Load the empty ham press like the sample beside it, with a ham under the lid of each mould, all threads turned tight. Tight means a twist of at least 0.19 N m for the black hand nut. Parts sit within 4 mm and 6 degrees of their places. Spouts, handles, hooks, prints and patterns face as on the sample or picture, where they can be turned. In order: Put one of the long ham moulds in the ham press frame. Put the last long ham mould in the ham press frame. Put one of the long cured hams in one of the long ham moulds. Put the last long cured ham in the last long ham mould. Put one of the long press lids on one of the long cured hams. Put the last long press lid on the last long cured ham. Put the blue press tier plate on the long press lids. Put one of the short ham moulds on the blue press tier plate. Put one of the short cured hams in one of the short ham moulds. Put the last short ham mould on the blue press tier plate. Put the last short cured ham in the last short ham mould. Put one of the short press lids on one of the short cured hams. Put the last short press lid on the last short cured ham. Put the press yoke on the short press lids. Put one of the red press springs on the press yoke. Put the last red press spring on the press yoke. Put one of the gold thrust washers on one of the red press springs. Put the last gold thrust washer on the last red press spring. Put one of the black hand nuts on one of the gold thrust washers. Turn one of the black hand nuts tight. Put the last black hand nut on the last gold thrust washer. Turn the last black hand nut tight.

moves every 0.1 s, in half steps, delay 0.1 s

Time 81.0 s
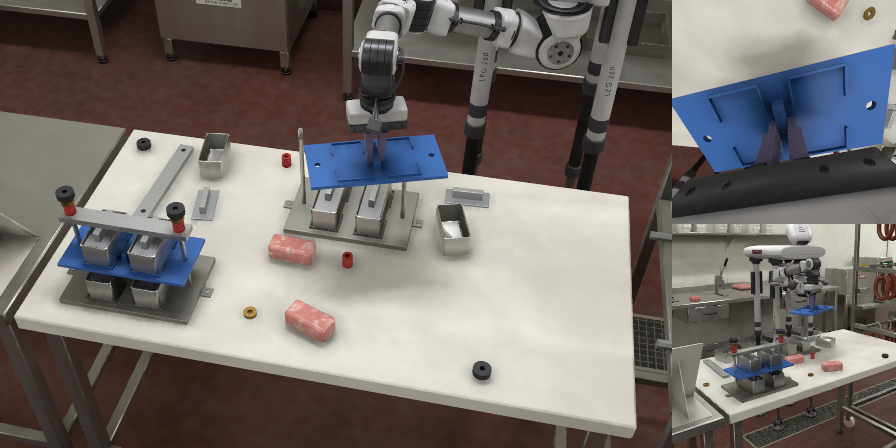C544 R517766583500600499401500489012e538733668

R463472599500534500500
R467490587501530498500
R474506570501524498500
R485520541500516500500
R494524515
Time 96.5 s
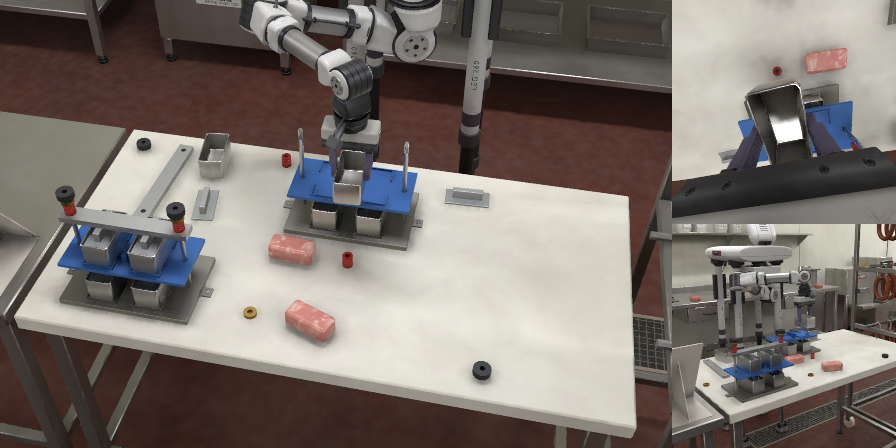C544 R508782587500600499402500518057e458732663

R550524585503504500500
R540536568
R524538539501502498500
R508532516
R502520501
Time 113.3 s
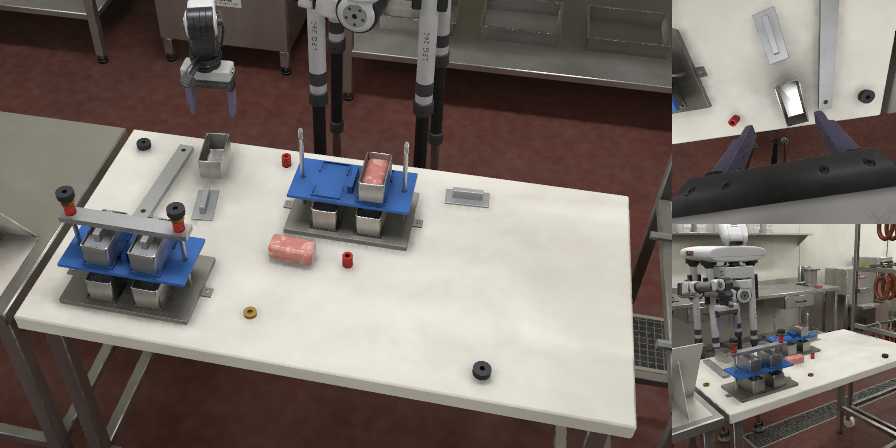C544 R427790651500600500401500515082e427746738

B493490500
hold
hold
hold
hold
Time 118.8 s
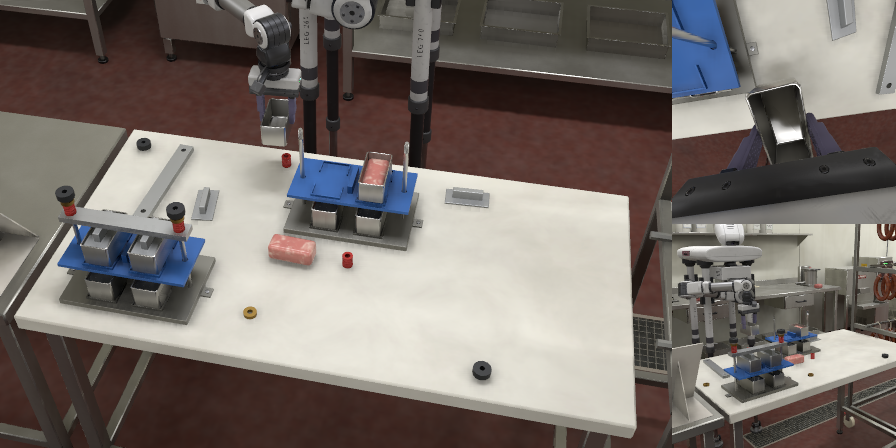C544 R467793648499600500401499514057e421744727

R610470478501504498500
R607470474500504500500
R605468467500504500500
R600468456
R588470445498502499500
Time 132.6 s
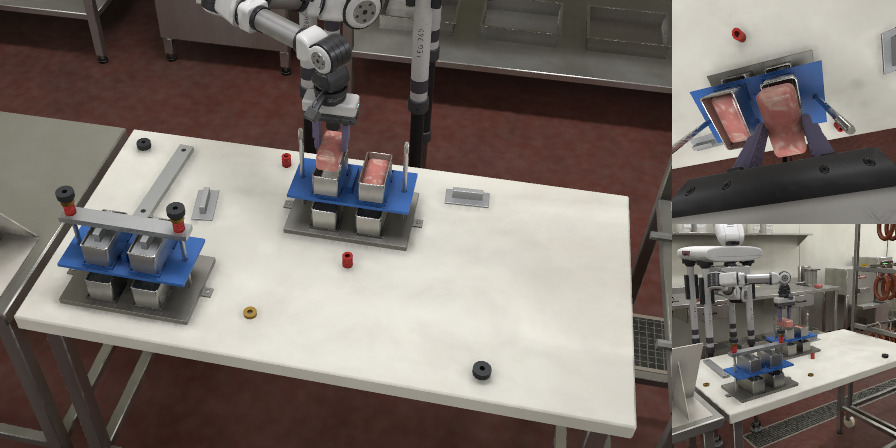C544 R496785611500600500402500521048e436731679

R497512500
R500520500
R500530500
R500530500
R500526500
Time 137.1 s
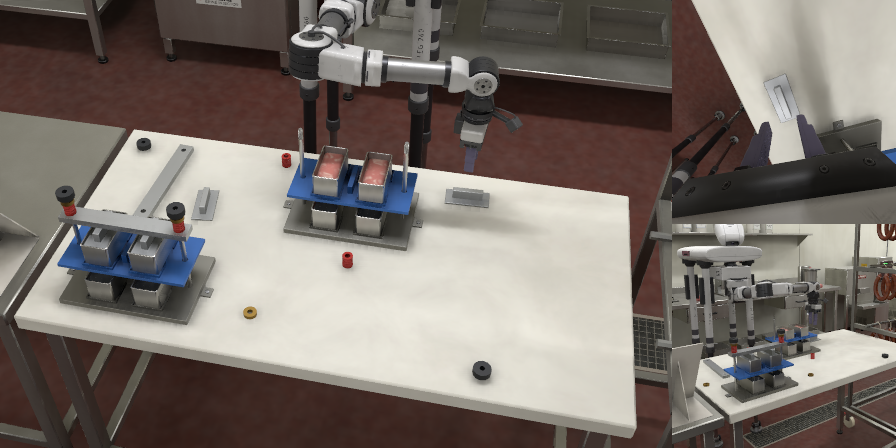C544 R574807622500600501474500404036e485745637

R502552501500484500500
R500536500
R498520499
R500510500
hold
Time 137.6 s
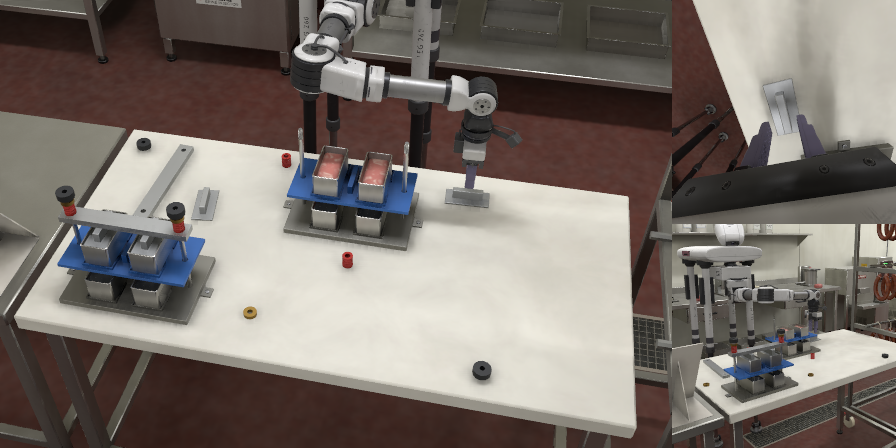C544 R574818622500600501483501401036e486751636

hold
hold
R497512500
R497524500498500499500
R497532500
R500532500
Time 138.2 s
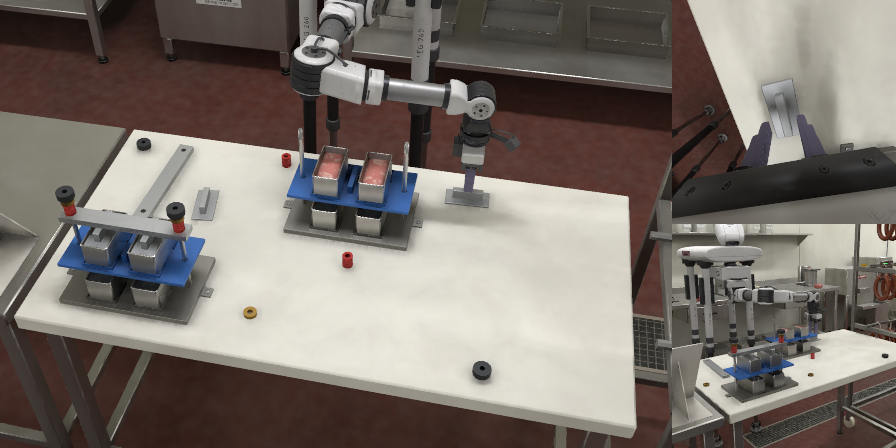C544 R574820622500600500483500401036e486753636

R499530502
R500524500
R500520500
R500520500
R500516500
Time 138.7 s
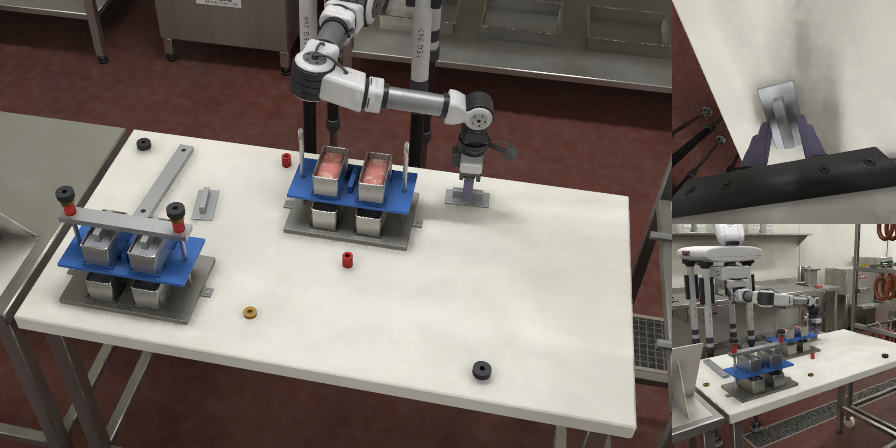C544 R574828622500600500483500401036e486756636

R500508500
hold
R500502500
R500502500500500500464
R500500500
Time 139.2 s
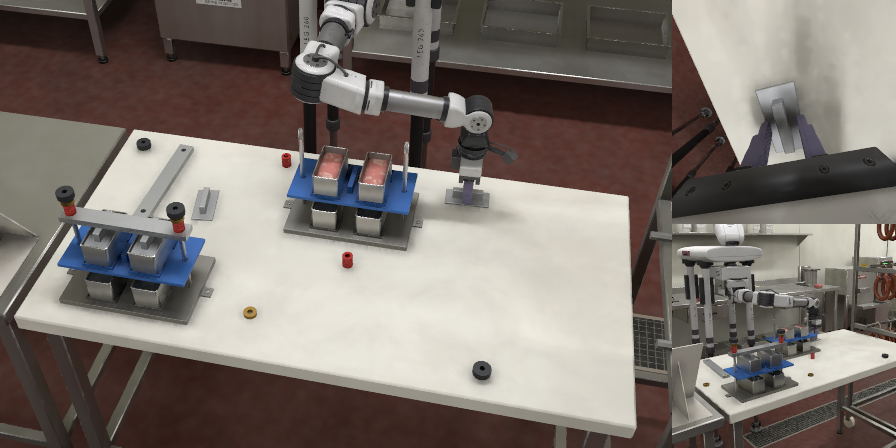C544 R574830622500600500483500401036e486757635

hold
hold
hold
hold
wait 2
R500486500
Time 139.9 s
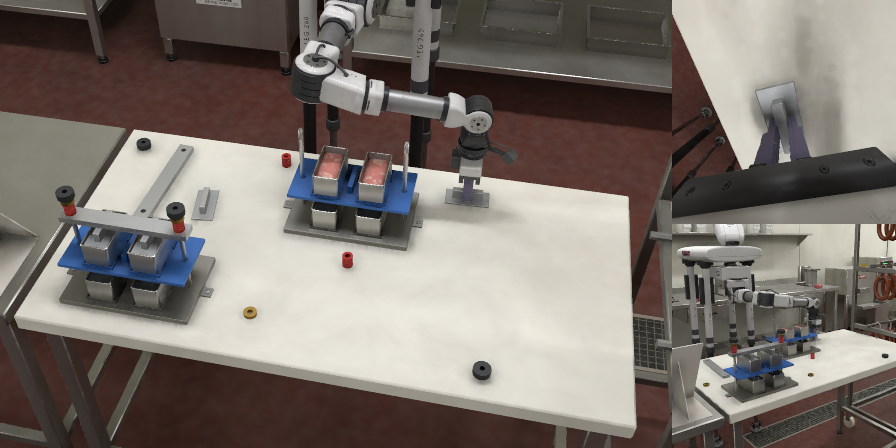C544 R574829622501600500483500401013e486757635

R497470500500504500500
R488450503500516500500
R474436509500528500500
R461430514500536500500
R448432517500538500500
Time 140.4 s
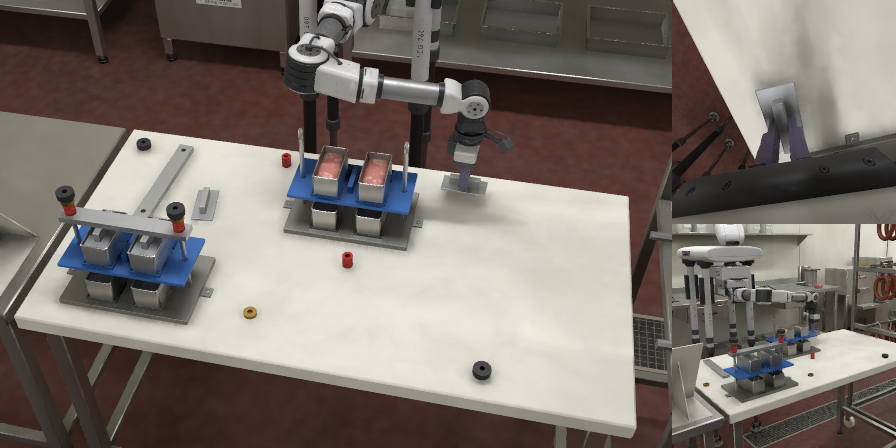C544 R570819623501600500470500405013e483752637

R441438517502538501500e443468528
R437442519502538501500e441474531
R436444521502538501500e437472536
R433446521500538500500e437464543
R430448521500538500500e439466547
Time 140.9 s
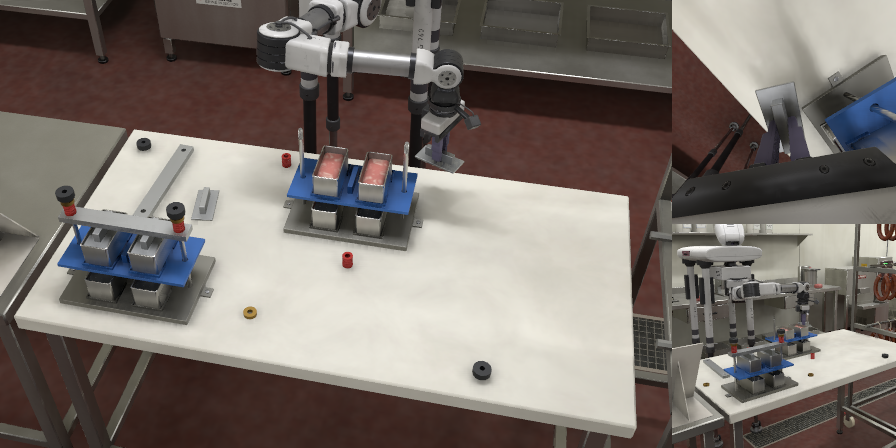C544 R555803628500600500439500421013e468743644

R430450521502538501500
R430452521502538501500
R430452519500536500500
R430450516500536500500
R429450510502538501500
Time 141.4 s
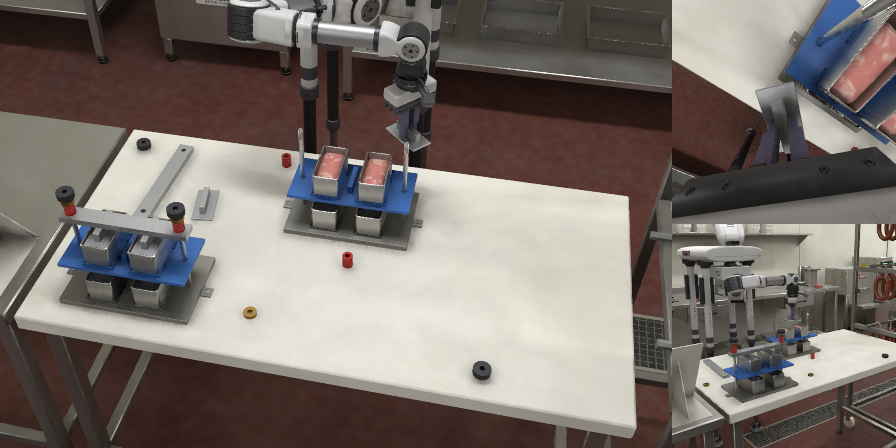C544 R536790633500600499416500445013e451735658

R429450503502538501500
R430450494500538500500
R439454476500536500500
R450462457500536500500
R473478434502536501500
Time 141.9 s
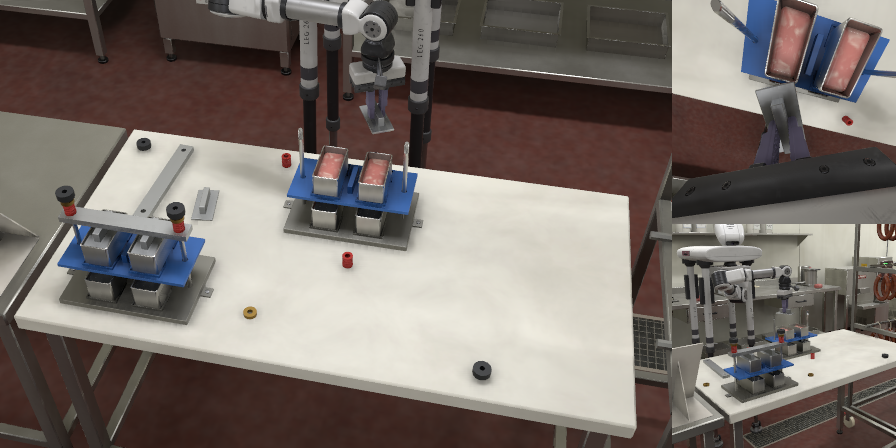C544 R519778631500600500403500476013e440729674

R491492420500538503500
R505506415499538502500
R508516417497536500500
R509532433497534500500
R508542451499530502500
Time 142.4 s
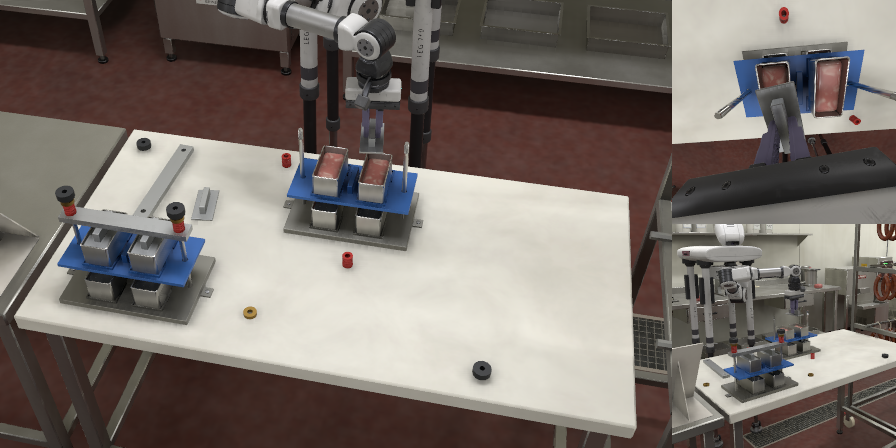C544 R518778611500600500400500510013e447726668

R505542476500518500500
R501532491
R500520500
R500512500
R500508500
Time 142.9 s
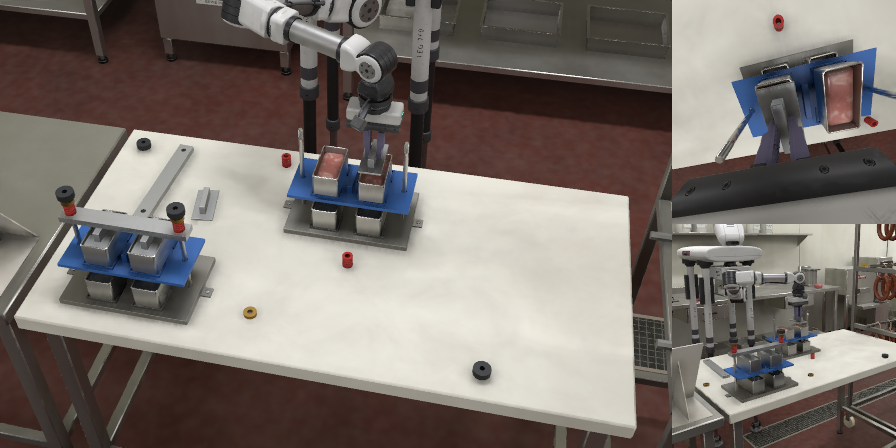C544 R519786606500600500402500521013e449729663

hold
R502502501
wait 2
R500500500
R500500500500502500500
hold
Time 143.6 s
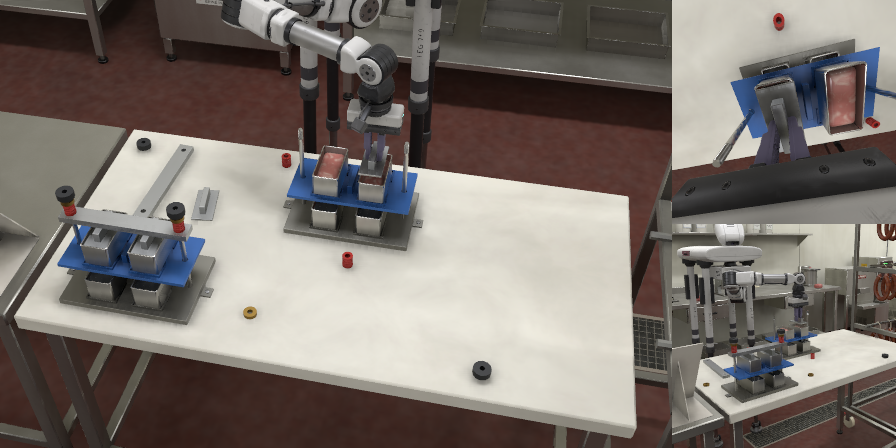C544 R519788606500600500402500520013e449729663

hold
R502504501
R503510502
R503516502
R503516502
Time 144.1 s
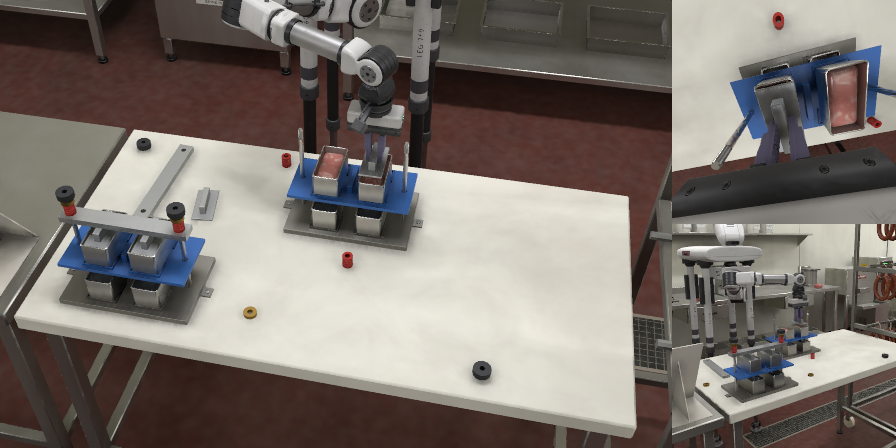C544 R519789606500600500402500521013e449730663

R503514502
R502512501
R500514500e497514498
R500518500
R500514500
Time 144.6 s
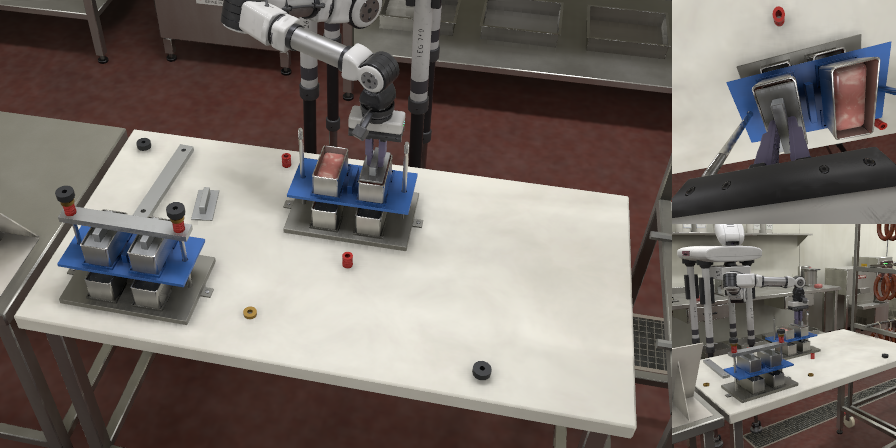C544 R520793607500600500402500521013e449732662

R502508501
hold
hold
R500500500
hold
R500500500500500500512
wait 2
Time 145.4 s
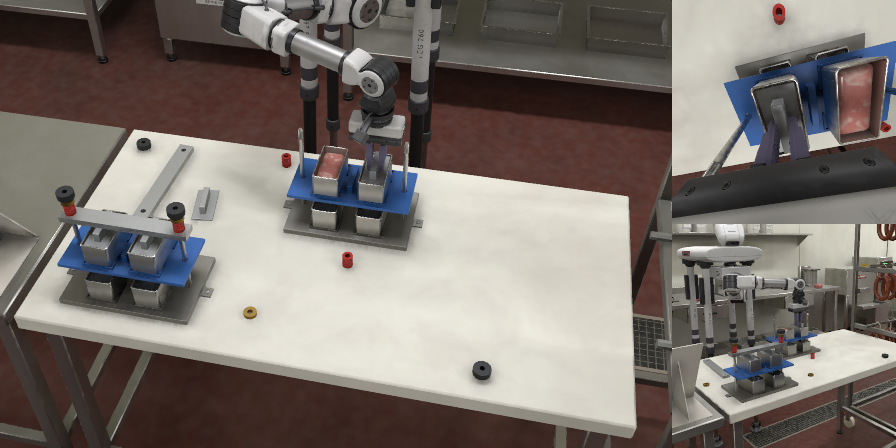C544 R520795607500600500402500521013e449733662

hold
hold
hold
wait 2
R500486500
R496468499
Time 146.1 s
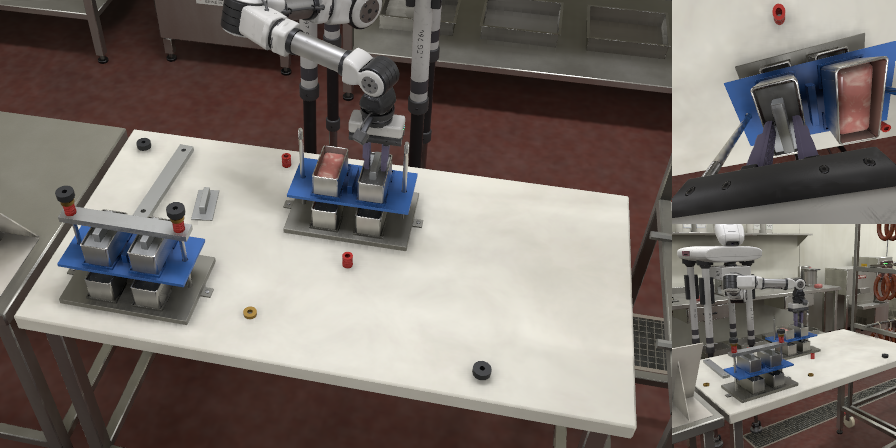C544 R520795607500600500402500521025e449733662

R480448500
R458438497498498499500
R431442487500496500500
R410456478500496500511
R398470467500496500500
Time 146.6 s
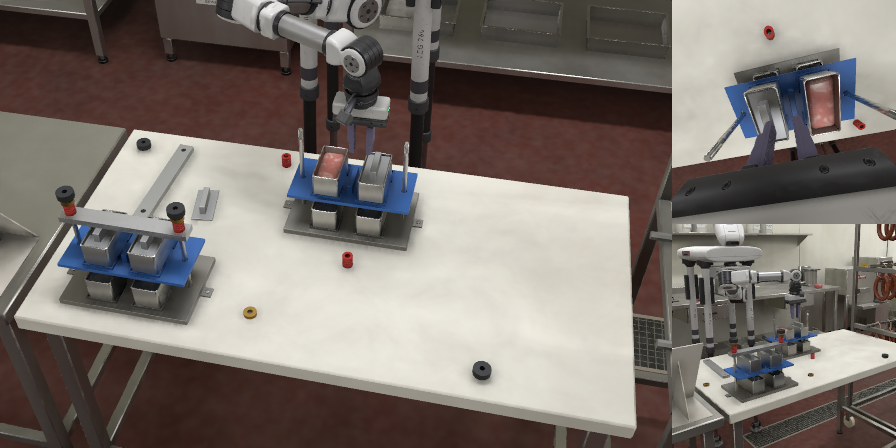C544 R509781605500600500402500519025e446729667

R394482463500496500500
R393492460500496500500
R393500460499496502500
R394508466499496502500
R391514476502496501500
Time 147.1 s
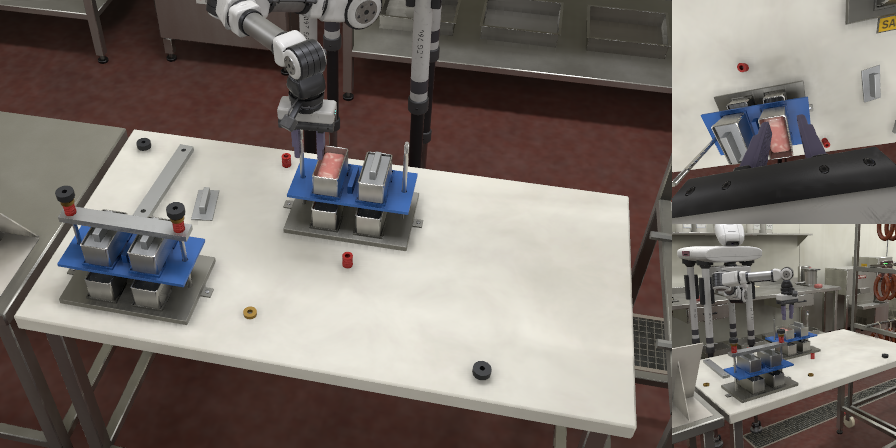C544 R482778595500600499401501516036e440731674

R391520488500494500500
R391528501
R395536516499496502500
R400542529500496503500
R408546542499496502500
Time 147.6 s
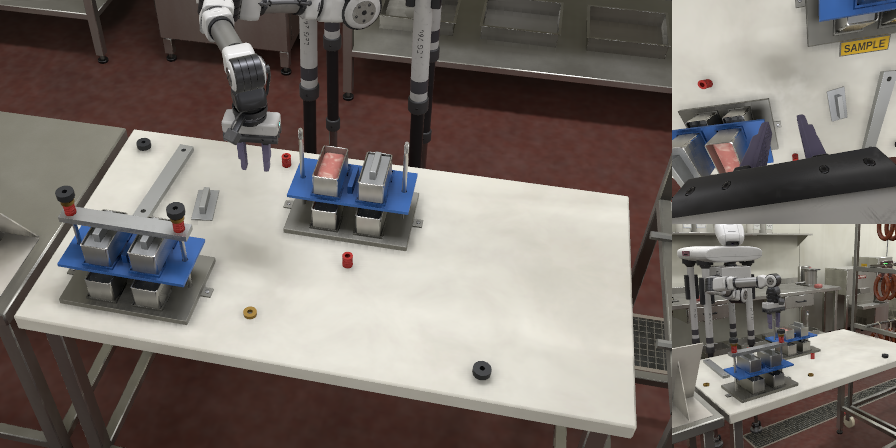C544 R454785595500600500401500512036e433736680

R414550551500496500500
R419556558500496500500
R424558558500494500500
R428564556e474538560
R432568554500496500500e478540558
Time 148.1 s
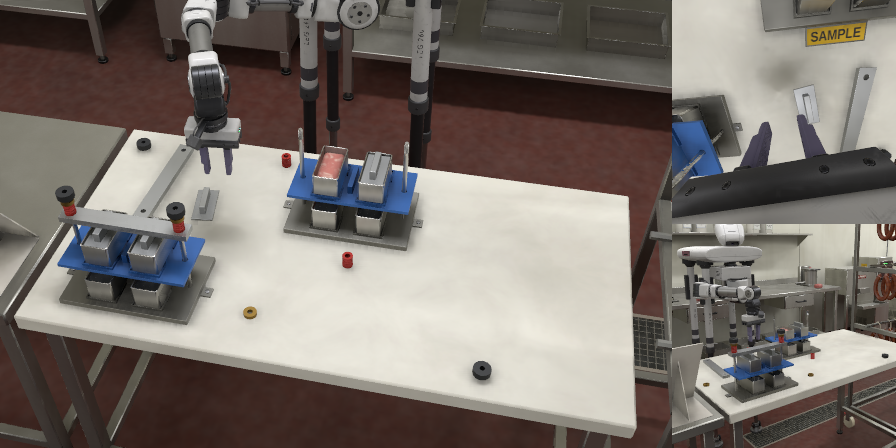C544 R434798607500600499400500508036e425744697

R447574543500496500500e484540543
R463572530e489542529
R481558516500498500500e494532515
R494540505
R500522500
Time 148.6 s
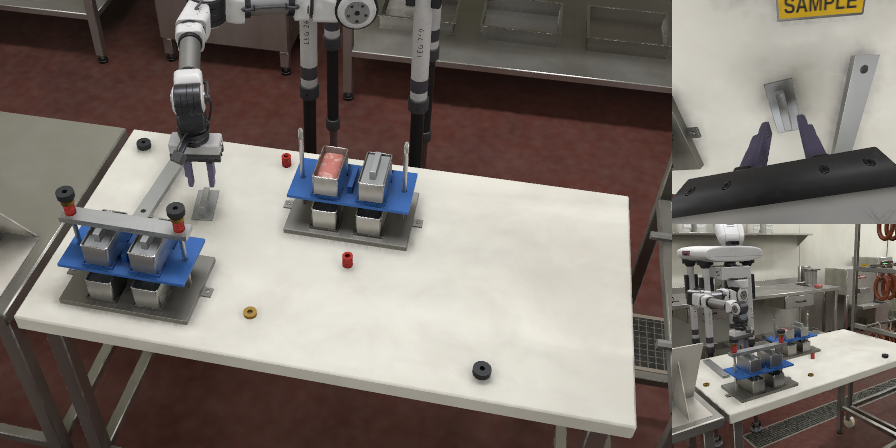C544 R422815616501600499400501505036e421754707

R501510498
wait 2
R500500500
hold
R499502502
R499510502
R500520500502500501500
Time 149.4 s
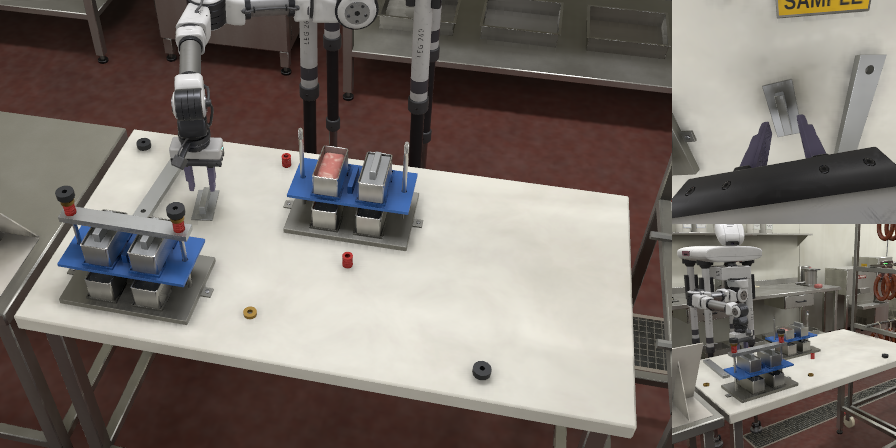C544 R422818616500600499400500505036e421755707

R502528501
R502530501
R500526500
R500522500
R500522500
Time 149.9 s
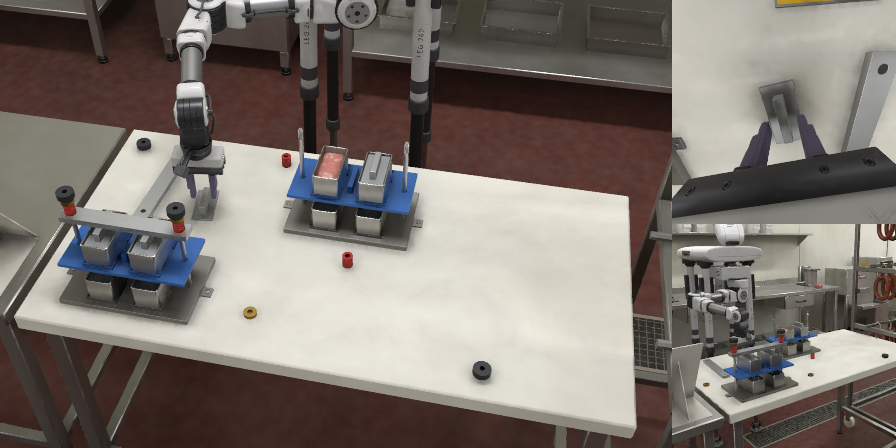C544 R422825616500600500400500505036e421758706

R500522500
R500514500
R500508500
hold
hold
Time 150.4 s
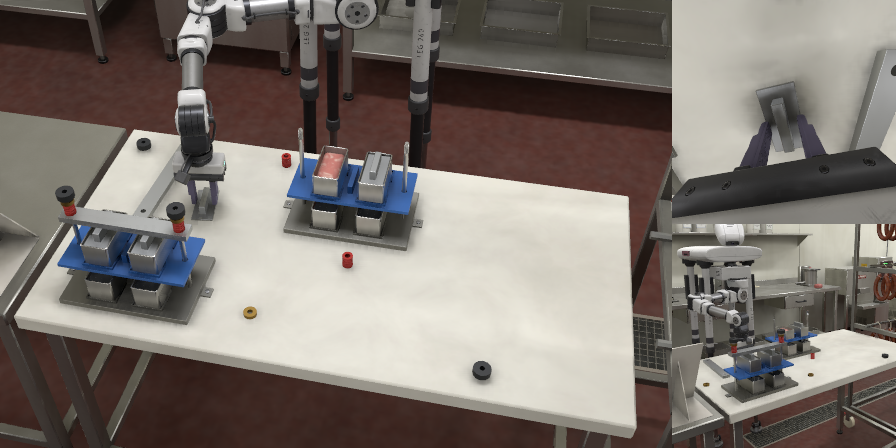C544 R422829616500600500400500505036e421760706

R500500500500500500464
hold
hold
hold
hold
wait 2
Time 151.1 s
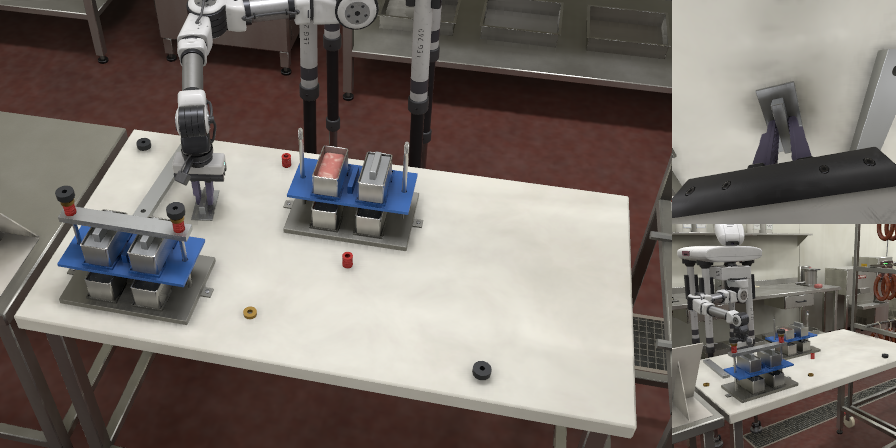C544 R422829616500600500400500505014e421760706

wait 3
R500484500
R501466498
R508436499
R520412500500502500500
R534400497500504500500
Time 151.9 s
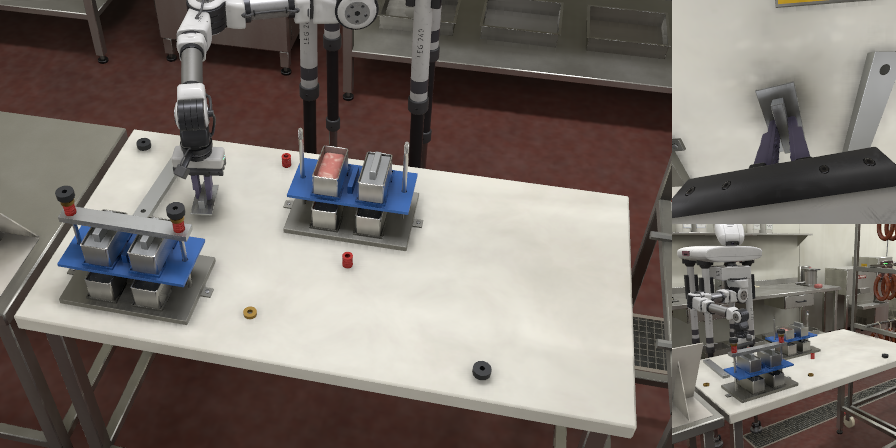C544 R423823616500600500400500505013e421757706

R547400497500506500500
R558406495
R563408494500504500500
R572414492500504500500
R576418493500506500500
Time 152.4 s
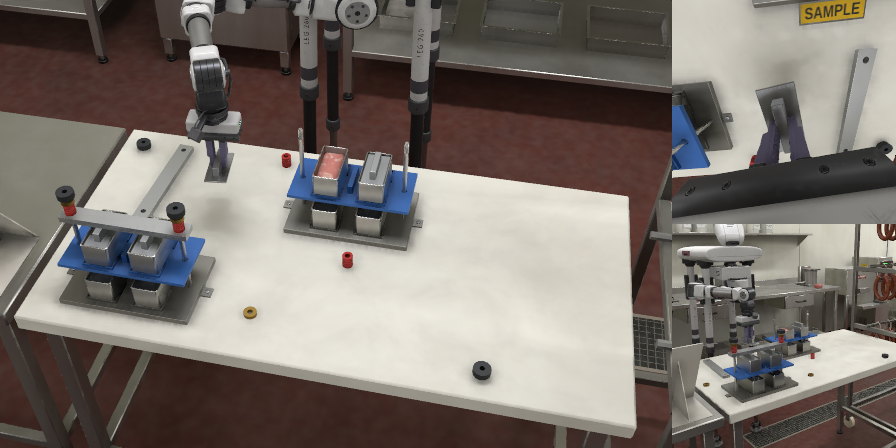C544 R435798616499600500400499509013e422743705

R578422494
R581422494501504498500
R583424493501504498500
R586428493500504500500
R587432491500504500500
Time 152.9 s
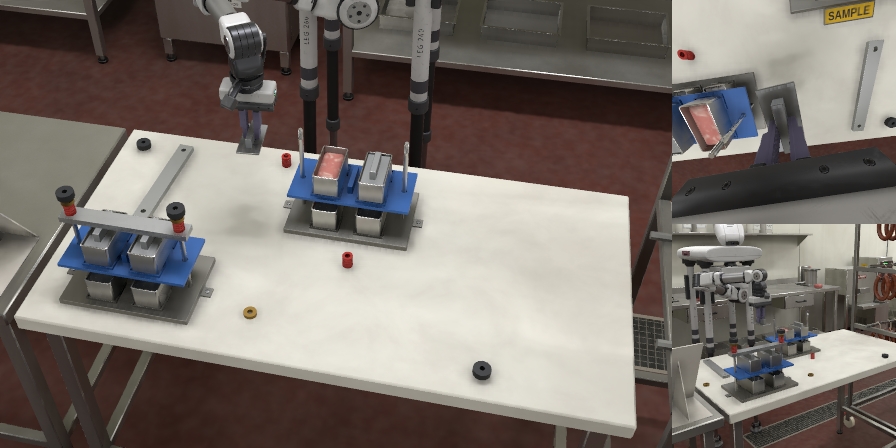C544 R456777614499600500401499513013e427731699

R592438492500504500500e528466461
R596446493500504500500
R600460491498504499500
R597486491501504498500
R591516494501504498500e517520446
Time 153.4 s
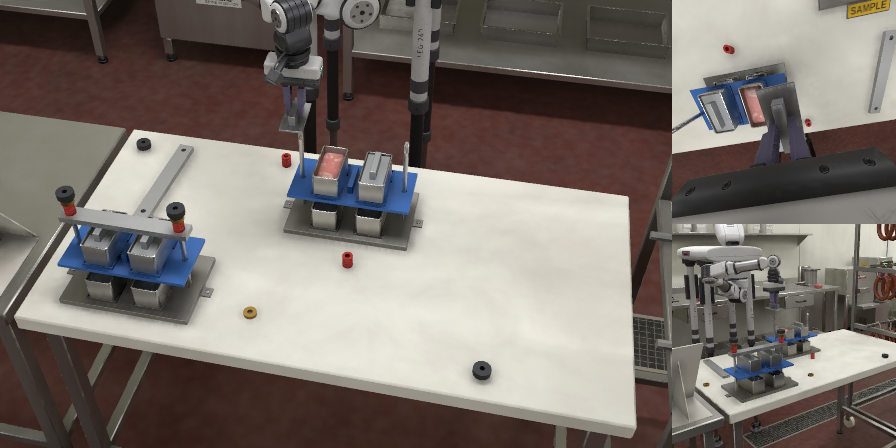C544 R477763613499600500401499516013e435721689

R571554494500504500500e503544451
R548582495498504499500
R526590499500504500500
R512584501
R504562501500502500500
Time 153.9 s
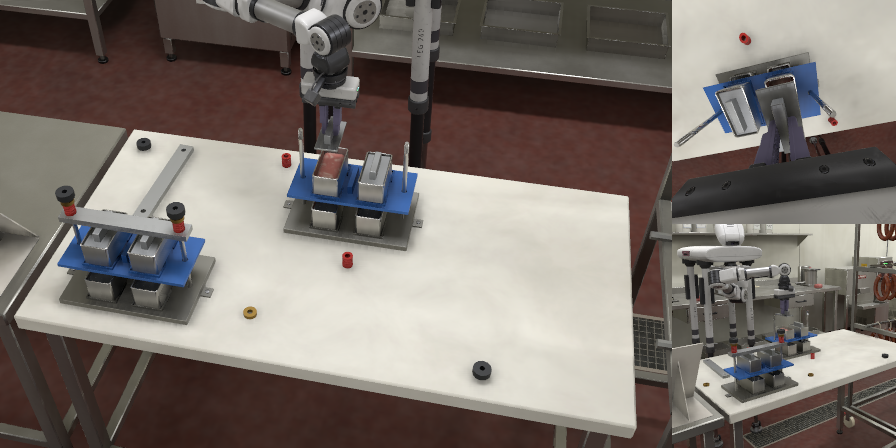C544 R496777611499600500402499520013e437729679

R502540501
R500520500
R500512500
R498506499
R500504500
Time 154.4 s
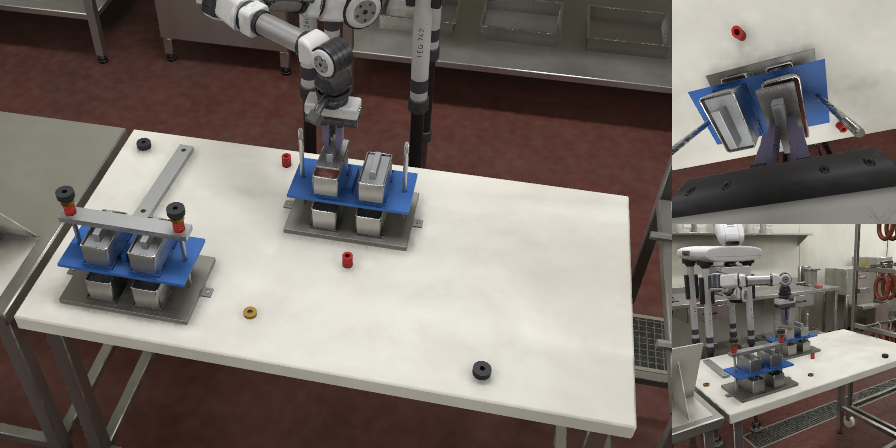C544 R497787611499600500402499521013e436733678

R500502500
R500502500
hold
hold
hold
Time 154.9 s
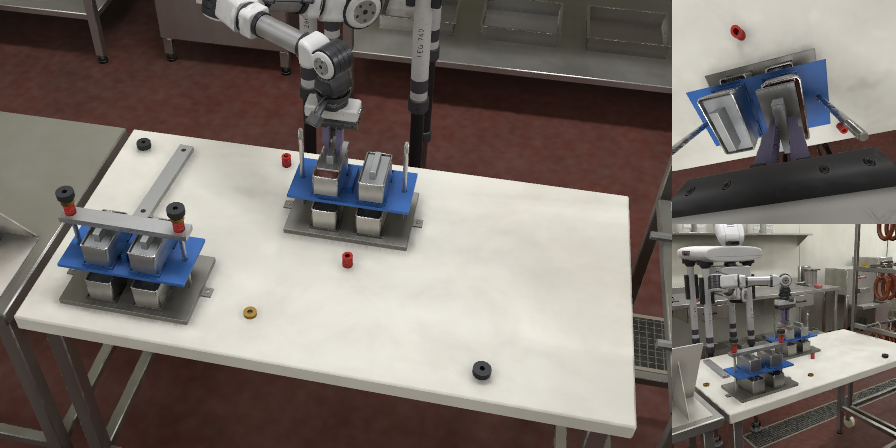C544 R497788611499600500402499521013e436733677

R496504502
R493510503
R492514504501500498500
R495516504
R496514502
R499512502
